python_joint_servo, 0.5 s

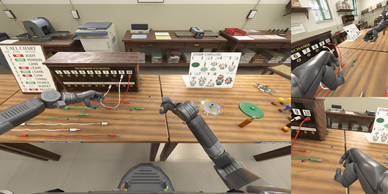R joints 18 24 -27 123 18 -79 64, 450 -95 103, 12 49 -86, 97 -25 0, 7, tips 18 31 106, 18 63 108, 7 44 74, -10 40 66, -21 39 60. L joints 54 75 -68 99 138 -36 -45, 453 267 150, 1 -53 -85, -76 54 -35, 7, tips 18 -31 106, 18 -63 108, 7 -44 74, -10 -40 66, -22 -39 60. Torso joints 320. Base. Head 0 46. Camera 82 -1 611, 68 0 -73, 0 -100 0
right.servo_j([0.314, 0.420, -0.474, 2.144, 0.315, -1.382, 1.118])
right.gripper.move(0.007)
right.move_thumb(0.018, 0.031, 0.106)
right.move_index(0.018, 0.063, 0.108)
right.move_middle(0.007, 0.044, 0.074)
right.move_ring(-0.010, 0.040, 0.066)
right.move_little(-0.021, 0.039, 0.060)
left.servo_j([0.938, 1.312, -1.183, 1.730, 2.402, -0.621, -0.782])
left.gripper.move(0.007)
left.move_thumb(0.018, -0.031, 0.106)
left.move_index(0.018, -0.063, 0.108)
left.move_middle(0.007, -0.044, 0.074)
left.move_ring(-0.010, -0.040, 0.066)
left.move_little(-0.022, -0.039, 0.060)
torso.move(0.320)
base.move(0.000, 0.000, 0.000)
head.move(0.001, 0.800)

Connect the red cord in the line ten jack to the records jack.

right.servo_j([0.315, 0.419, -0.475, 2.144, 0.314, -1.382, 1.118])
right.move_thumb(0.018, 0.031, 0.107)
right.move_index(0.018, 0.062, 0.108)
left.servo_j([0.937, 1.312, -1.183, 1.728, 2.404, -0.622, -0.784])
left.move_thumb(0.018, -0.031, 0.107)
left.move_middle(0.006, -0.044, 0.075)
left.move_little(-0.021, -0.039, 0.060)
base.move(0.001, 0.121, -0.002)
